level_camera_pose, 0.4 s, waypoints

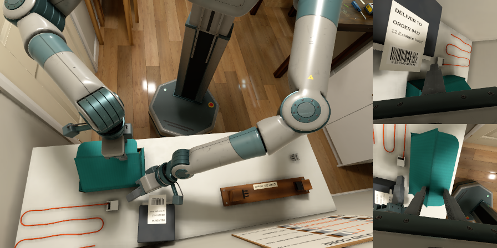R -115 618 173, 1 100 -3, -13 3 99, 48. L -86 732 30, -62 71 -33, -63 -70 -33, 0. Base. Camera 782, 14 90 40, 99 -15 0
R471654293501600497487503599048 L478683258438571467437430467000 B500500500

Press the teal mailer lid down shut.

R472653294501600496487504599048 L479682259437571467437429467000 B499501501
